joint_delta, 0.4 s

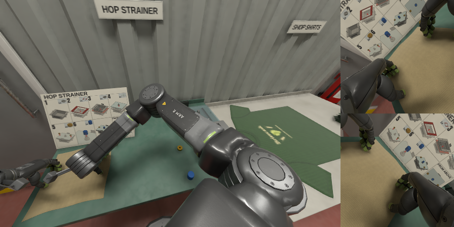R joints 92 9 -116 96 50 -76 113, 484 5 19, 0 -1 -100, 97 -23 0, 54, tips 15 12 124, 21 81 125, 4 82 125, -12 81 122, -28 84 109. L joints 60 39 -63 79 73 -55 -12, 577 178 19, 0 0 -100, -72 69 0, 54, tips 15 -13 124, 21 -81 125, 4 -81 125, -13 -81 122, -27 -84 109. Torso joints 327. Base. Head -43 39. Camera 65 -57 569, 55 -53 -64, -69 -73 2

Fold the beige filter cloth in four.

R492499496495492503503501t500500500i500500500m500500500r500500500l500500500 L495498499496498505497501t500500500i500500500r500500500l500500500 B500500500 E500500
